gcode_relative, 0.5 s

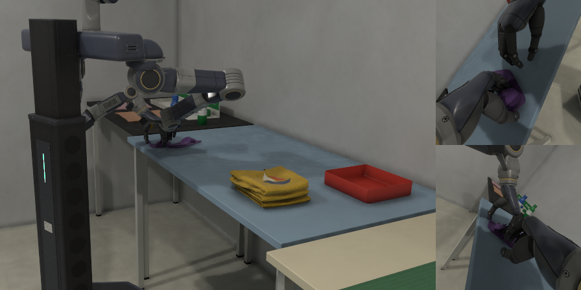R 419 52 48, 28 32 -91, 61 67 42, 20, tips 15 29 124, 21 64 125, 4 65 125, -13 65 122, -28 67 109. L 460 146 23, 2 -3 -100, -55 83 -3, 61, tips 15 -9 125, 21 -84 125, 4 -85 125, -12 -84 122, -28 -87 109. Base. Camera -1016 -1417 564, 75 61 -25, 64 -77 2

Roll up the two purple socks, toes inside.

T1 G91 G1 X0.0 Y0.0 Z0.0 A0.0 B0.0 C0.0 S20.4
T2 G91 G1 X0.7 Y4.1 Z17.7 A1.3 B0.7 C0.5 S48.7
T2 M100 (thumb) 0.0 -6.4 0.0
T2 M100 (index) 0.0 5.8 0.0
T2 M100 (middle) 0.0 6.1 0.1
T2 M100 (ring) 0.0 6.5 0.0
T2 M100 (little) 0.4 6.0 -0.1
